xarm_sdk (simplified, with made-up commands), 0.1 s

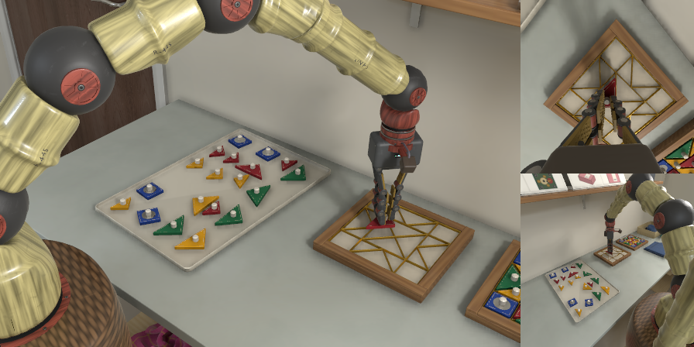R 747 -126 75, 0 0 -100, 87 -50 1, 10. Base. Camera -62 -757 832, 51 66 -56, 80 -61 1
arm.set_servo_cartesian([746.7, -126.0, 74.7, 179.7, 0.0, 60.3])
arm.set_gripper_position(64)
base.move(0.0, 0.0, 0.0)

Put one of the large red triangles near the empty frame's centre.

arm.set_servo_cartesian([746.4, -125.5, 68.1, 179.7, 0.0, 60.3])
arm.set_gripper_position(47)
base.move(0.3, -0.1, 0.0)
